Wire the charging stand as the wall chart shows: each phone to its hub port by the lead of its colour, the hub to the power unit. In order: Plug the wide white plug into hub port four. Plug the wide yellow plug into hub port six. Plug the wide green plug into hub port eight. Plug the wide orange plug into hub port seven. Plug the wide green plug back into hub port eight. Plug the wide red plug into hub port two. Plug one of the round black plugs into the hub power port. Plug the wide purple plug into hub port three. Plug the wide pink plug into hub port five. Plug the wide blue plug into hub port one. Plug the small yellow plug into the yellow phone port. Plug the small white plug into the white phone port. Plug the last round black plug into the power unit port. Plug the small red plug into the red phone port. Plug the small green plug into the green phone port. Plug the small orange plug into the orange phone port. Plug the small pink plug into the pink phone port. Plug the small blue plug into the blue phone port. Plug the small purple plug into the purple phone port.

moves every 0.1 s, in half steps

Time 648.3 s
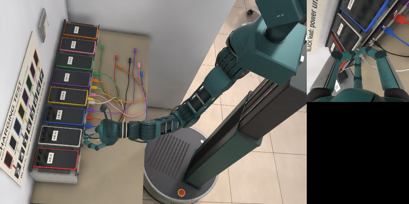C560 R478773353426568499567574503004t500497648i512507652m488507652e580778388

R493502500
hold
R493500500
hold
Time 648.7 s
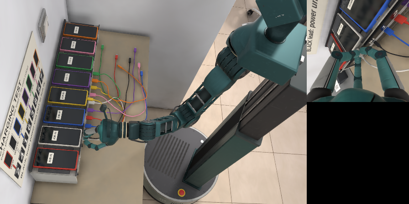C560 R478773353426568499567574503004t500497648i512507652m488507652e580778388

R491500499
R490500501501500498500
R490500501
R488502500498500499500
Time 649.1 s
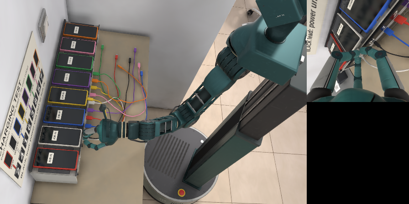C560 R478773353427568499568573504004t500497648i512507652m488507652e579778387

R488502500498500499500i483491490
R488500500m517491490
R488500500501500498500
R487502499t500501500
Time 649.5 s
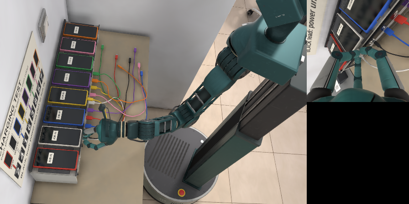C560 R477773353428569499569572503004t500497648i512507652m488507652e579777387

Rm516491491
R487502501498500499500
R488502500499500497500
R488502500i483491491
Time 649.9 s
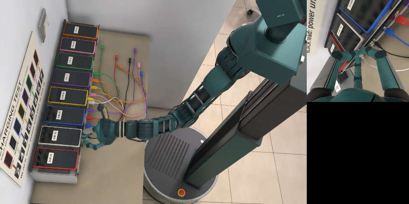C560 R476773353429570499570571503004t500497648i512507652m488507652e578777387

R488502500501502498500i484491491
R487502501
R486502500i484491491m516492491
hold
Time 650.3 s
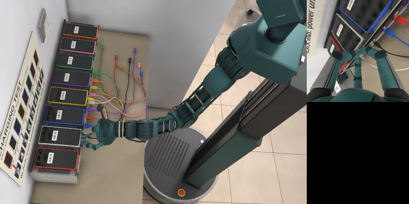C560 R476773353430571500571570503003t500497648i512507652m488507652e577777386

R487502501499500497500
hold
R496504500500500500500
hold
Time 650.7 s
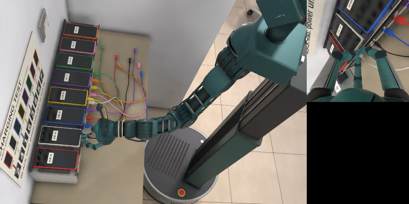C560 R476773353430572500572570503004t500497648i512507652m488507652e576776386

Ri484492491m516492491
Rt500500501i484492491m516492491
Ri484492491m516492491
R497502501i484492491m516492491
Ri484492491m516492491
